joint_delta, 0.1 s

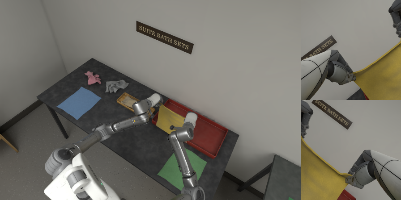R joints 49 33 -29 108 15 -75 43, 773 -161 372, 50 7 -87, 86 12 50, 0, tips 17 39 135, 18 57 136, 7 48 68, -11 47 60. L joints 52 17 -29 102 4 -79 40, 776 62 371, 49 -7 -87, -86 13 -50, 0, tips 18 -46 135, 17 -59 137, 7 -48 68, -11 -47 60. Torso joints 781. Base. Camera -10 -297 1433, 56 31 -77, 55 -83 6

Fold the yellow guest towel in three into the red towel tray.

R500500500499499501500500t503525491i505476490m500500500r500499500 L500500500501499502500500t503476490i505526489m500500500r500500500 B500500500
